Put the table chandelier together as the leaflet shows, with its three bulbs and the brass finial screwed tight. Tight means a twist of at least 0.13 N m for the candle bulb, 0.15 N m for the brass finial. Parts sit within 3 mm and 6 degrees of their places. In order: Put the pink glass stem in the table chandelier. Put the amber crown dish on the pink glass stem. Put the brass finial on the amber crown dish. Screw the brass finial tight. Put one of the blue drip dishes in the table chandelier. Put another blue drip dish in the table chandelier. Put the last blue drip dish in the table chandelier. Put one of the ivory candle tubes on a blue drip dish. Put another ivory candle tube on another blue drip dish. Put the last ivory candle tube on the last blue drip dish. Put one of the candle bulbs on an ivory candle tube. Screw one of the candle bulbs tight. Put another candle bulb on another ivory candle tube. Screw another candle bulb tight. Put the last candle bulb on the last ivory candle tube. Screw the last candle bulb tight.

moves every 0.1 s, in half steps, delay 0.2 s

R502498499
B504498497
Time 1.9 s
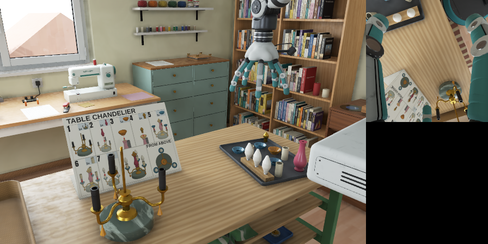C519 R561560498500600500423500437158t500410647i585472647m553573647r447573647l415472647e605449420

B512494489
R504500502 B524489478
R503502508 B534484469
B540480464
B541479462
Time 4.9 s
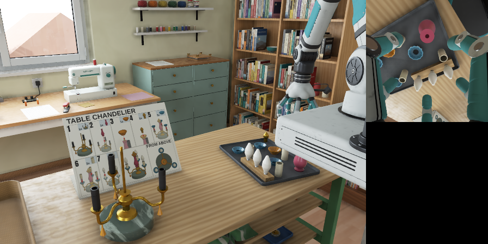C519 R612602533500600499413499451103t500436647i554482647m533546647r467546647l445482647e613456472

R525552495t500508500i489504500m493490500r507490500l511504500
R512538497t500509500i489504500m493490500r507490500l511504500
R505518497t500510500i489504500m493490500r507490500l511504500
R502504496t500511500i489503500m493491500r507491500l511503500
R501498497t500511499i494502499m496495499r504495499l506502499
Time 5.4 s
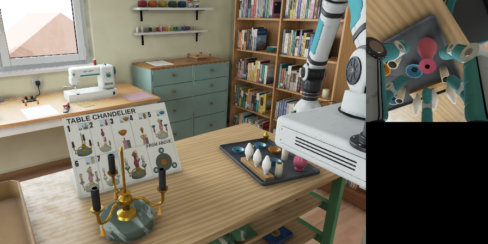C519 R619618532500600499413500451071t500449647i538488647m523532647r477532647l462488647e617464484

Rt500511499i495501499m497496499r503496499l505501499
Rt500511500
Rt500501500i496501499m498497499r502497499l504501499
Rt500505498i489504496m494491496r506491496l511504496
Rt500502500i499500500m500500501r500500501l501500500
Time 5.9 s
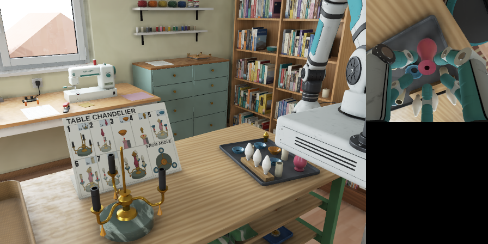C519 R619618531500600500413500451047t500466647i529490646m518525646r482525646l471490646e617465484

Rt500504500i502499501m502502501r498502501l498499501
Rt500502501m503504502r497504502
Rt500503499i496501499m498496498r502496498l504501499
Rt500507497i488504495m492489495r508489495l512504495
R501502497t500501500i500501500m499500500r500499500l500501500
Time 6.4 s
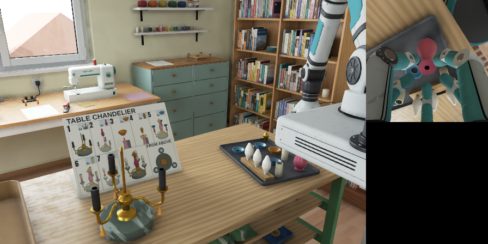C519 R619618531500600500413500451043t500469646i527491646m517524646r483524646l473491646e617465484

R501512497i506498502m503505502r497505502l494498502
R499524498t500497502
R499534498
R501534497t500502501i499500501m500499501r500499501l501500501
R501526497t500502499i496501499m498497499r502497499l504501499
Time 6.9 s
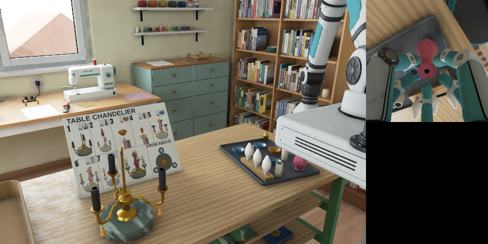C519 R619621531500600500413500451042t500470646i528491646m517523646r483523646l472491646e617467486

R502514499t500508497i489504496m493490496r507490496l511504496
R502504499t500501500i499500500m500499500r501500500l501500500
Rt500504499i495502498m497496498r503496498l505502498
Rt500497502i503499502m502503502r498503502l497499502
Rt500502501i499501501m499499501r501499501l501501501
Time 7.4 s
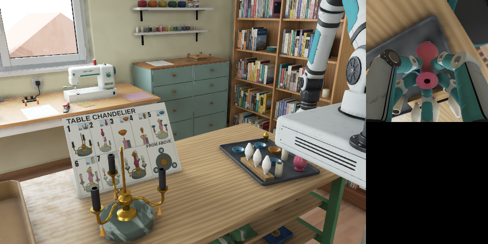C519 R619626531500600500413500451031t500475645i522493645m514518645r487519645l478493645e617470491

Rt500505501i496501502m497497502r502496502l504501502
Rt500509500i492503501m495493501r505493501l508503501
Rt500505500i496501500m497496500r503496500l504501500
Rt500505500i495502500m500499500r500500499l505502500
Rt500504498i495502497m496494496r504494496l506502496
Rt500509494i486504492m490487491r510487491l515505491
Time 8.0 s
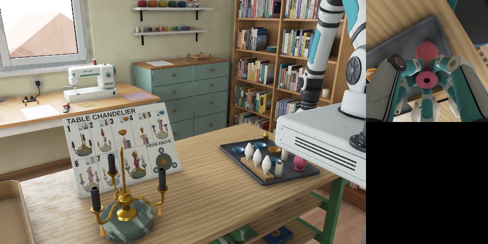C519 R619626531500600500413500451023t500481647i518494647m512516648r489516648l482494648e617470490

Rt500514491i480506486m485480485r514480486l522507485
Rt500515491i479506486m485480485r514480486l522508486
Rm485481486l521509486
Rt500509495i486504492m489488491r511487491l515508491
hold
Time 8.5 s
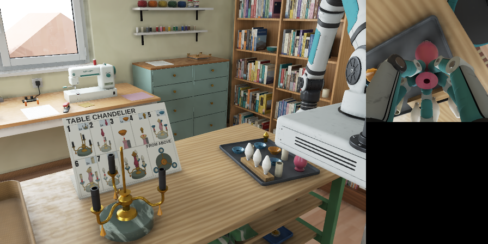C519 R619627531500600500413500451019t500483646i516495646m511514646r489514646l484493646e617471491

hold
Rt500510495
R501494497
R499478498
R498456497
R487434492i486503492m488488491l515509491
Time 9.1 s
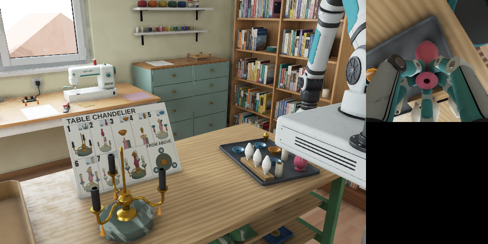C519 R619626531500600500413500451020t500483646i516495646m511514646r489514646l483493646e617470490

R473420482t500511494i483503490m486487489r512484489l517510489
R450418473t500512493i481504489m484486488r513481487l519511488
R431424462t500514492i480504487m483484486r514479485l520512486
R418434457
R411446454i480504488m482485487
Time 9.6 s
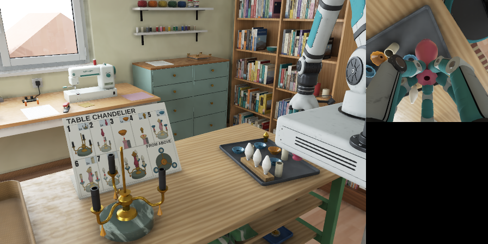C519 R611608527500600500413500451019t500484645i515496646m512513646r490516647l483493646e614459477

R409456451r513479485
R406460450
R405464449
R403466450i481504488m482486486l520513485
R405466449499502503500
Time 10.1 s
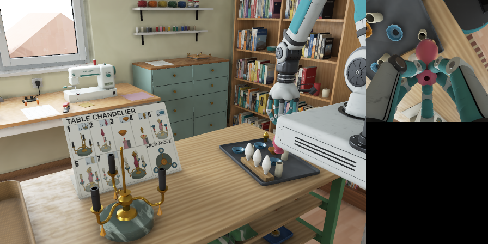C519 R587596515501600500413501451019t500484645i515496646m511513646r489516647l483494646e605451459

R404464452
R406466450
R404466452
R404466452t500512493i481503489m481486486l520514486
R404464452
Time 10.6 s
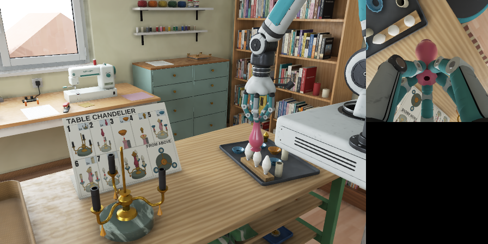C519 R561587502501600501412501452019t500484645i515496645m511513646r489516647l483494646e601448448

R404464452
R404466452
R404466452
R404466452i482502489m480486486
R404466452
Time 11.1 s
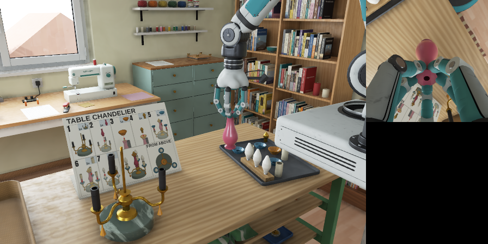C519 R535579489501600501412501452019t500484645i515496646m511513646r489515647l483494646e596448442

R404466452
R404464452
R406464450i483502490m480487486r514478484l520515485
R406464450
R406464450
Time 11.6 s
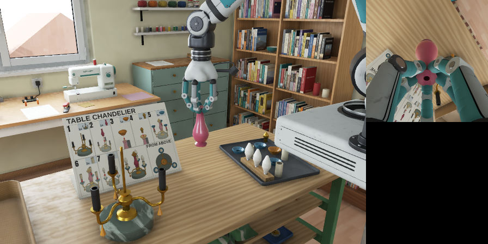C519 R509570476500600501412501452019t500484645i515496645m511513646r489515647l483494646e587450441

R406466450
R407466452
R407466452i483501491l520516485
R406466450
R406468450
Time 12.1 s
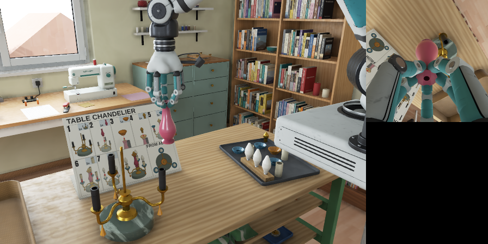C519 R483562463500600501412501452019t500484645i515496645m510514646r489515647l483494646e574455439

R409472451
R416482455
R430494461
R456508474
R479518487t500511494i484500492m479487486l520517485
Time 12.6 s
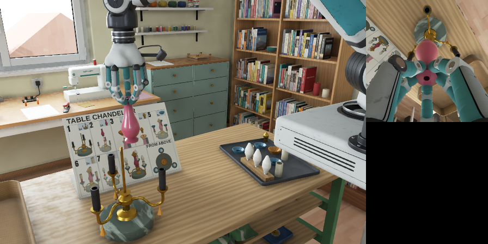C519 R458556450501600501412501452019t500484645i515496646m511514646r489515647l483494646e558466437

R495512496
hold
R503496498
hold
hold
